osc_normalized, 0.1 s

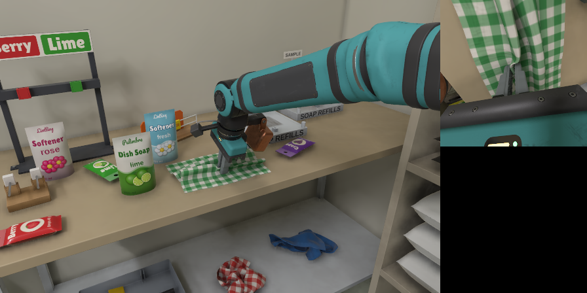R 664 90 18, 30 4 -95, 95 6 30, 7. Base. Camera -64 383 457, 84 -33 -43, -38 -93 -2

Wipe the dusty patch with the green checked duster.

[0.006, -0.003, 0.072, 0.000, 0.000, 0.000, 0.99, 0.000, 0.000, 0.000]
